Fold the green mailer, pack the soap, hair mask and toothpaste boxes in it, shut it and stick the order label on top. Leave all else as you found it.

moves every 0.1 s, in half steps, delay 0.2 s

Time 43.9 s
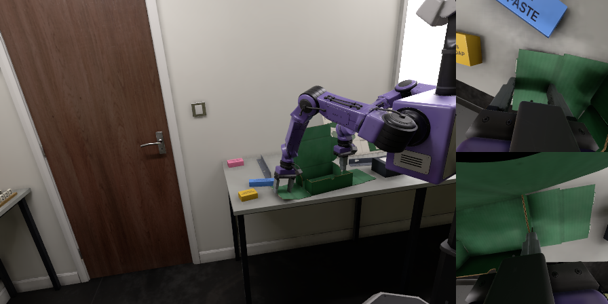C521 R635657566499600501596501527000e710565575 L552669544473596493592528527066e582549503

L512500507486502543500e594526543
L510502508485502539500e571530530
L509508506489502527500e538528518
L503510505496502508500e499512503
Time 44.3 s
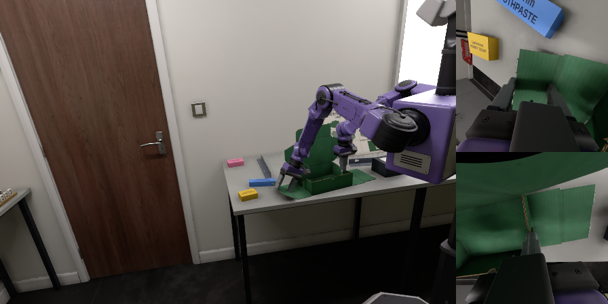C521 R635657566499600501596501527000e710565575 L553666544450586487582551525065e596550509

L487510499506502469500e420476467
L475508495516502431503
L475522495526502406500
L481532501528502402500
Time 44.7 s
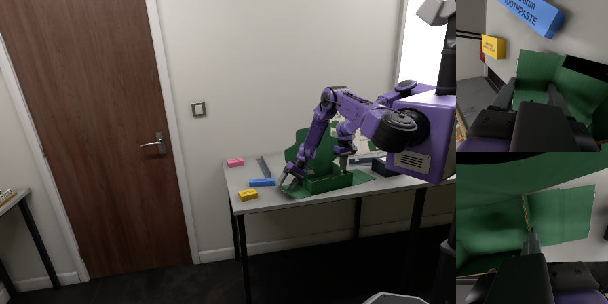C521 R635657566499600500596501527000e710565575 L553666544444581484578558523065e597551510

L491536504524500421500
L496526505516500446500
L510514508510500472500
L521504510505500487500
